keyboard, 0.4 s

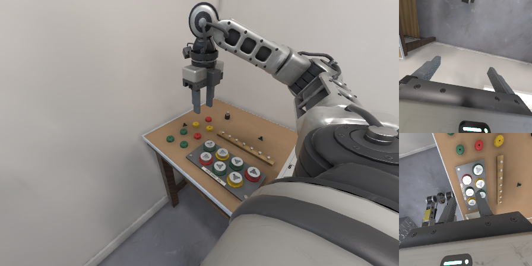R 12 231 403, 0 100 0, 70 -1 72, 45. L -424 128 66, 0 100 0, -70 0 -72, 110. Base. Head -46 40. Camera 1271, 0 64 76, 100 0 0

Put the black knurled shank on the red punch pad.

B 84 0 0.0
